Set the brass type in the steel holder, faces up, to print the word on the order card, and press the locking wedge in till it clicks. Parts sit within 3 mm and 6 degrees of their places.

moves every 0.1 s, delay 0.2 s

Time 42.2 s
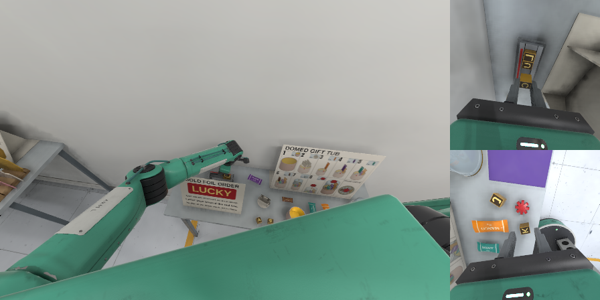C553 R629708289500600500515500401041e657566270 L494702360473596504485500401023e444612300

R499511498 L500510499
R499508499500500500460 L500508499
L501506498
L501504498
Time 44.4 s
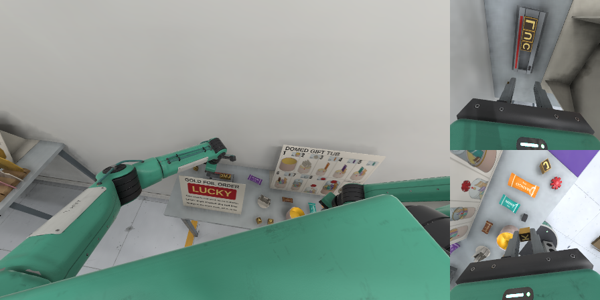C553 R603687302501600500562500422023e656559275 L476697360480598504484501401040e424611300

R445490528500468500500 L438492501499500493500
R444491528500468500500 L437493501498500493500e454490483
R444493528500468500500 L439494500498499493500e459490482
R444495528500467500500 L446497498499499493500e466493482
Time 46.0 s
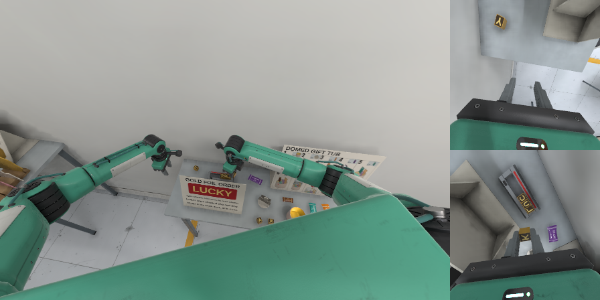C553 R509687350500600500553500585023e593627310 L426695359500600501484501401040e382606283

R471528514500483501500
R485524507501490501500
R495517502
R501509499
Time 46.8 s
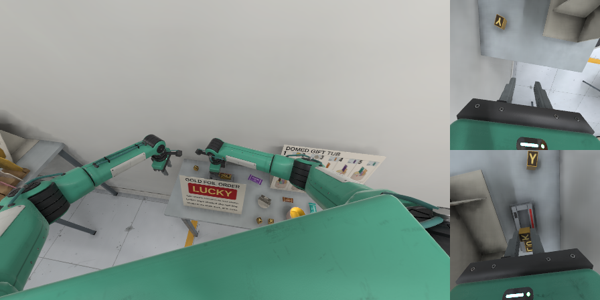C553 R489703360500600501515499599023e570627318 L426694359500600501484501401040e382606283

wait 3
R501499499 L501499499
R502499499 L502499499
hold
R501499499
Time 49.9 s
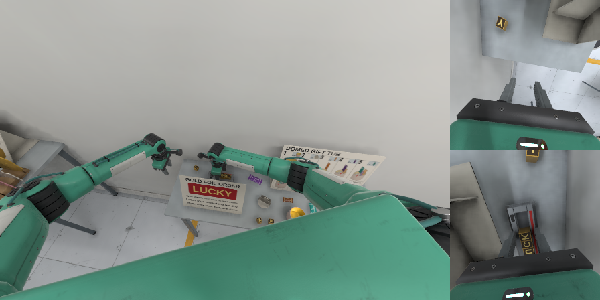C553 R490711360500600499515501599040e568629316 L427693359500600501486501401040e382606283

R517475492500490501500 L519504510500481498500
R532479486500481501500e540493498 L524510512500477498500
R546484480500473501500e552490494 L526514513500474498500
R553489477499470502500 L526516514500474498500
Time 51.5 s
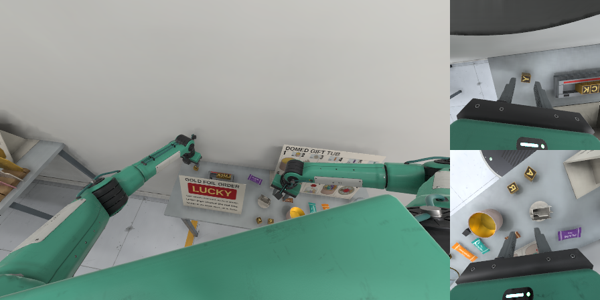C553 R567696324497600495411500546040e640595295 L457706376506599512591500458040e413618292

R553499467502481499500
R552502466502480499500
R549506467502480500500
R538516474501484500500
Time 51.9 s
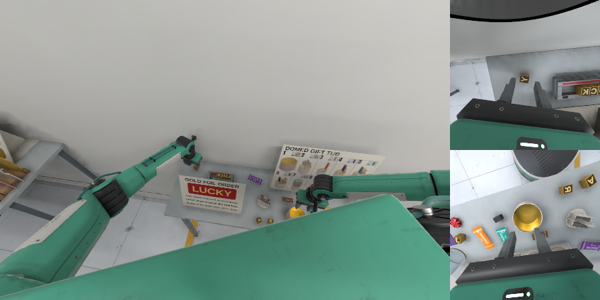C553 R591697310500600498402500519040e651578283 L457707376506599512591500459040e413619292

R526524482501489499500
R513523490500494499500
R505516496500498500500
R500507498 L499499499
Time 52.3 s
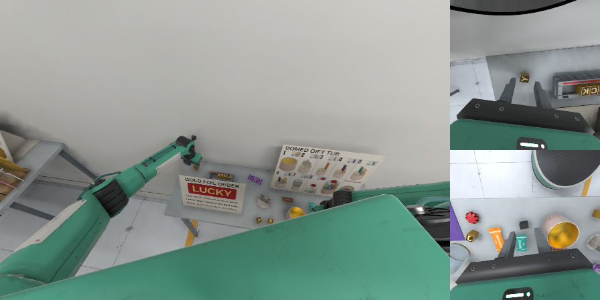C553 R606704301500600500400500498040e654572278 L457707376506599512591500459040e413619292

hold
hold
R499499499
hold
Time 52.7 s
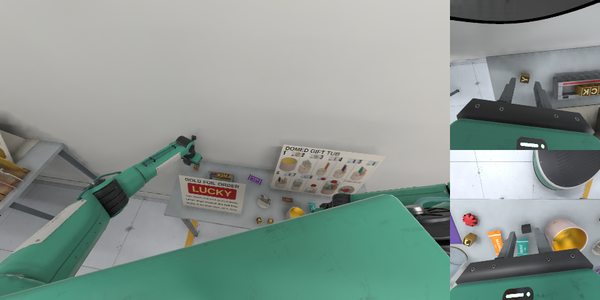C553 R607708299499600500400499496040e653574278 L457707376506599512591500459040e413619292

hold
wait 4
R498499499 L498499498
hold
hold
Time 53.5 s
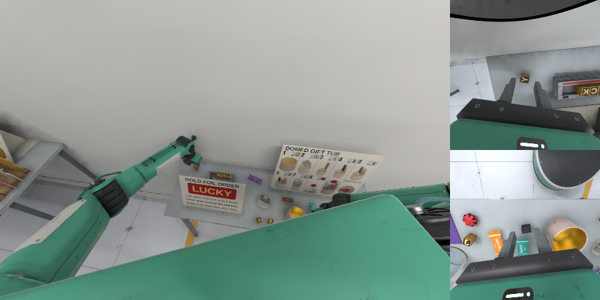C553 R607708300500600500400500497040e653575279 L457707376506599512591500459040e413619292

L499499499
hold
L500500499
L500505499500499500500
L500510498
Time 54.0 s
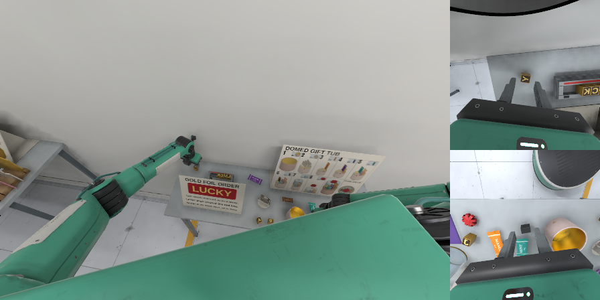C553 R607708300500600500400500497040e653575279 L456707376506599512591500459040e412619292

L500513498501499500500
L500514499
L500513499
L499509499500500500460
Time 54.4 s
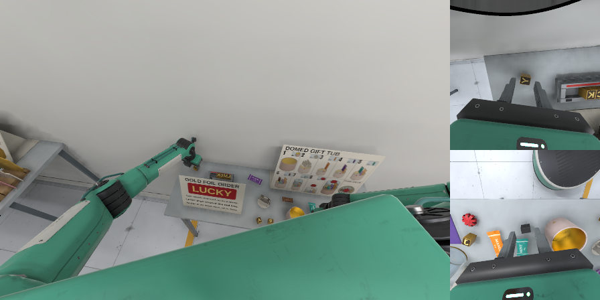C553 R607708300500600500400500497040e653575279 L457711376506599513592500461040e415620291

L499504498
hold
hold
L499498499
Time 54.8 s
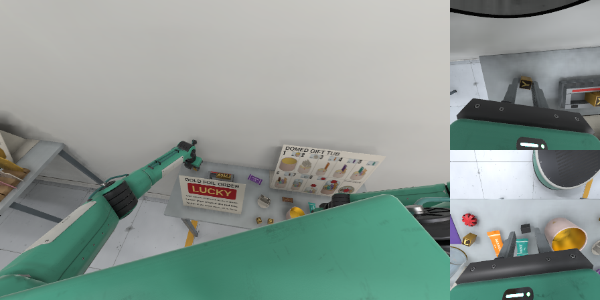C553 R607708300500600500400500497040e653575279 L457716376506599513592500461030e419621292

L500491499
L500482499
L501473498500503500500
R499498498 L504467495500508500500e482490503
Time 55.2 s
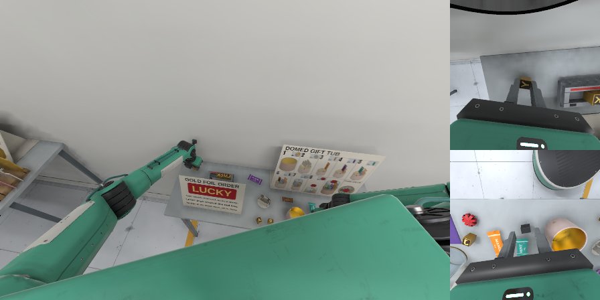C553 R607708300500600500400500497040e653575279 L457713376506599513592500461023e418621291

L514472492500519500500e487490504
L523483488500531500500e497493505
L530491484500540500500e505495506
L532492484500544500500
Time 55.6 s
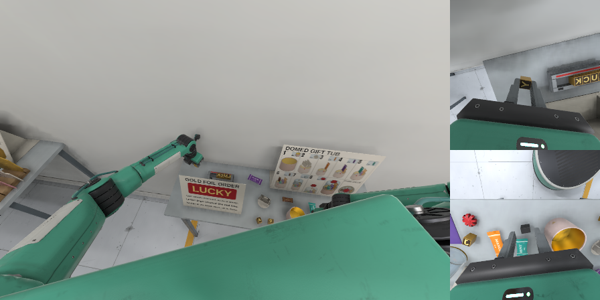C553 R607708300500600500400500497040e653575279 L460703374507599512585500448023e410617292

L532494483500545500500
L532495482500544500500
L528497484500539501500
R499499499 L522500487500532501500
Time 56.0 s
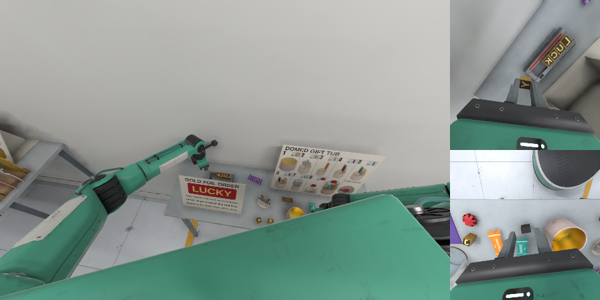C553 R607708300500600500400500497040e653575279 L475700366514599504528500404023e412616294

L514504491500521500500
L507507495500510499500
L502505497500504499500
L499501498
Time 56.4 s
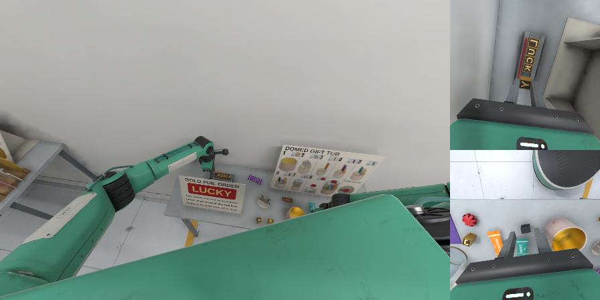C553 R606708300500600500400500497040e653575279 L484701362514599498488500401023e418615296

hold
L499499499
hold
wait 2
R499504499 L500504499
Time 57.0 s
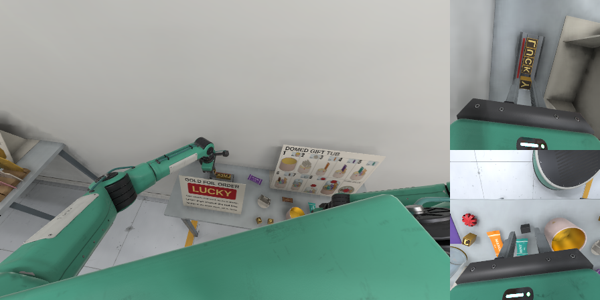C553 R606708300500600500400500497040e653575279 L484702362514599498486500401023e419616296

R499509499500501499500 L500510499499501500500
R499513499 L500513499
R500513500 L500511499
R499511499 L500510498
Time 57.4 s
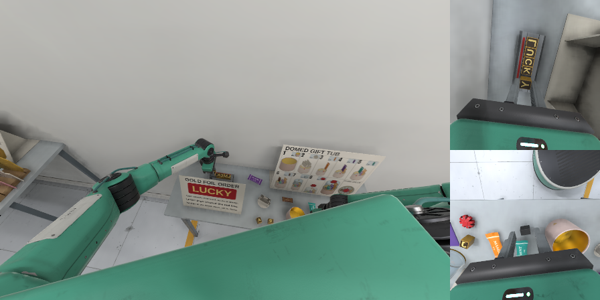C553 R606711300500600500400500497040e653577279 L485706362514599497485499401023e421617296

R499507499501500500460 L500508498
R499503499 L501505499
L502503499
R499500499
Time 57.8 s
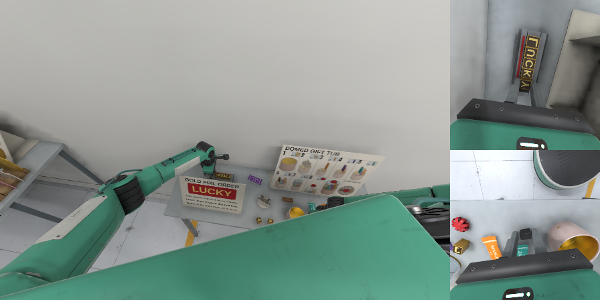C553 R606716300500600500400500497024e651581280 L485710362514599497485499401023e425618295

L500500499
hold
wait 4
R499492499 L500499499501500499511
R499483499 L500498499501500499517
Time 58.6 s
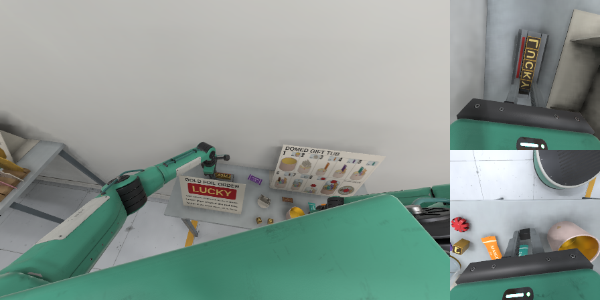C553 R606716300500600500400500497023e651581280 L486711362514599497485499401023e426619295

R496469501500501500500 L500491499500500500500e497495504
R491459504499504500500 L497483498e491492505
R478461513498509500500 L488475498e480490504
R465468522497514500500 L477471498500500501500
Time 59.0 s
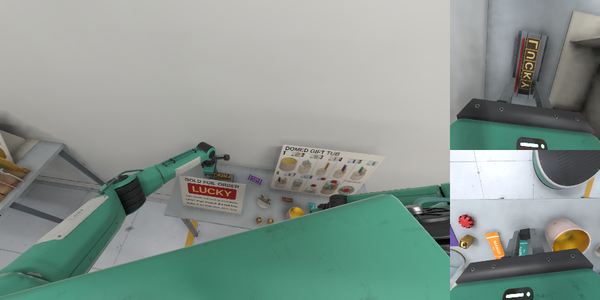C553 R606708300500600500400500498023e653576279 L486710362515599497484500401040e425618295

R455478529497518500500 L459475498501500502500
R450488532497521501500 L444482499501500503500
R448494533497522501500 L436487498500500503500
R448496533497521501500e477535528 L436488498500500503500
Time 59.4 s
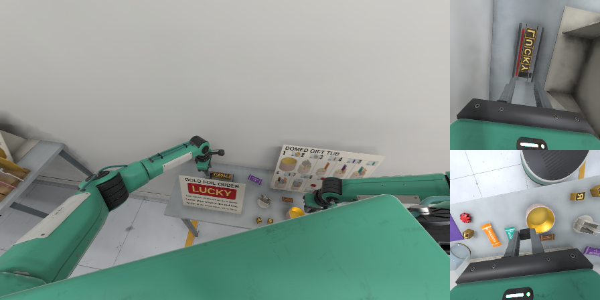C553 R592695310500600497402501518023e652575281 L476699362513599498485500401040e411613296

R448497533498521502500e473534530 L436489498501500504500
R447498532499521502500 L435489498501500504500
R446499530499522501500 L435489497500500504500e466485487
R446499529500522501500 L437490497500500503500e470484488
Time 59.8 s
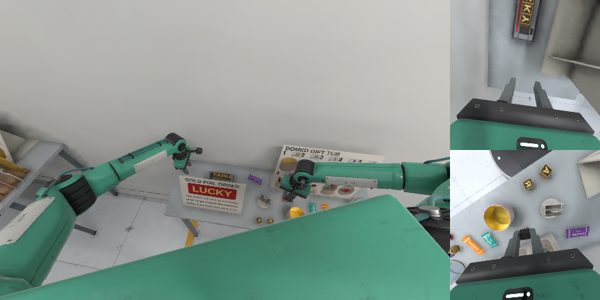C553 R570693324496600492413501549023e643590292 L448694361507600499485501401040e393609289

R445499528501522501500 L444493498501500503500
R444498527501522500500 L455497498501500503500
R444498525501523499500 L470502499
R444497523501523499500 L484506499
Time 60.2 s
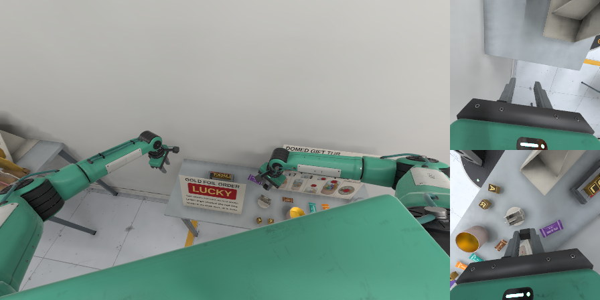C553 R546693338492599493434500575023e629604303 L422690360502600500485501401040e379603283

R443499521502522499500
R443499521502522498500 L499501498
R443500520502522497500
R442502519501521497500
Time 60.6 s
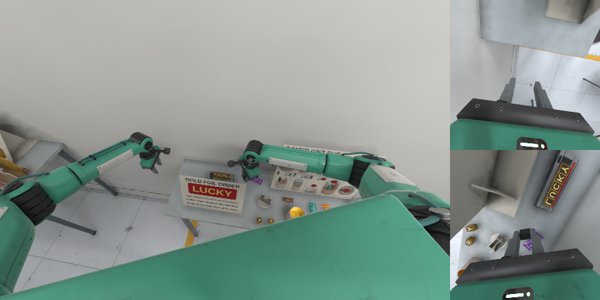C553 R521693348492600496463501593023e608616312 L413692360501600501485501401040e376602280

R443505518501520497500 L500499499
R446509517501520497500
R455513514501517497500
R466517510501512498500
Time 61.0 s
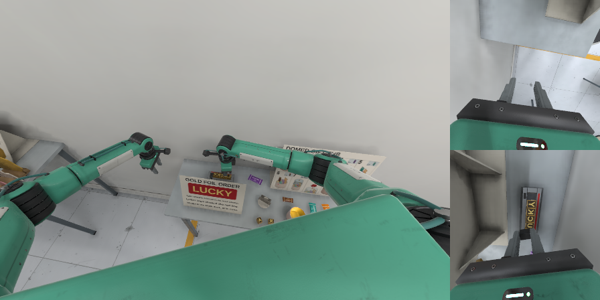C553 R496694357497600499495501600023e582623319 L413692360501600501485501401040e377602280

R481516506501507499500
R493513502501503500500
R500507500
hold
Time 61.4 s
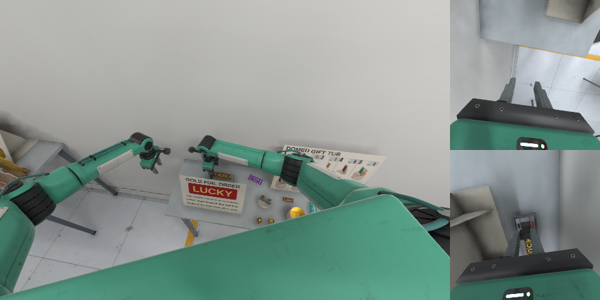C553 R481701361501600499515501599023e562625320 L414692360501600501485501401040e377602280

hold
hold
hold
hold
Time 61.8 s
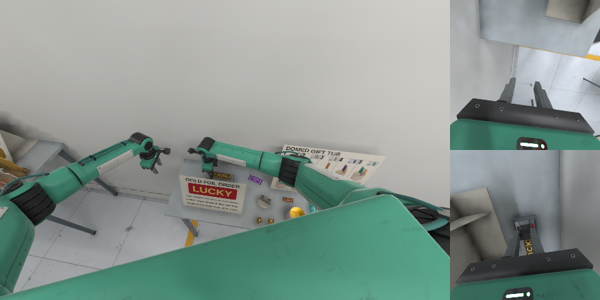C553 R480703362500600500515500599023e561625320 L413692360501600501485501401040e377602280

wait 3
R502499500 L502499499
L503499500
hold
hold
R501499499
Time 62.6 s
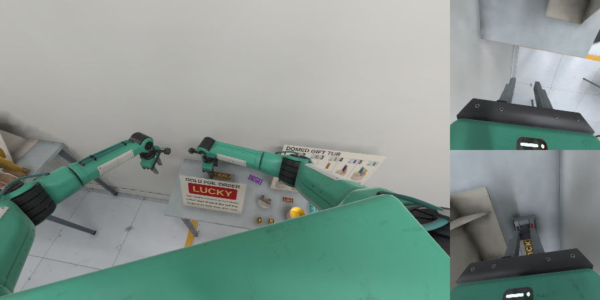C553 R480703362500600500515500599023e561625320 L414692360501600501485501401040e377603281

R501500499
R501504499
R501508499
R500510499
R500510499500500500500
